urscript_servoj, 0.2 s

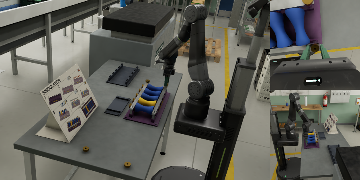R joints 35 25 115 0 40 -32, 296 -242 93, 0 0 -100, -5 -100 0, 36. Torso joints 484. Base. Camera 86 1586 916, 21 -87 -44, -96 -27 9
servoj([0.6036, 0.4384, 2.0071, -0.0007, 0.6906, -0.5567])
rq_move(172)
set_torso([0.484])
set_base([0.000, 0.000, 0.0000])

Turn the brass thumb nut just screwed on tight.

servoj([0.6056, 0.4365, 2.0067, 0.0030, 0.6942, -1.0239])
